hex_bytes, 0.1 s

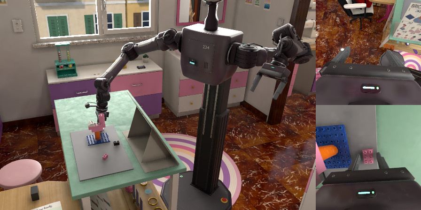R -343 937 1529, -16 98 -6, -35 0 94, 49. L 459 494 1112, -44 82 -35, -50 10 86, 110. Base. Camera 961, 1 45 89, 100 -2 0

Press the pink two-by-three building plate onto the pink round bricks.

8008008008008008008D7800800800800800800000800800800
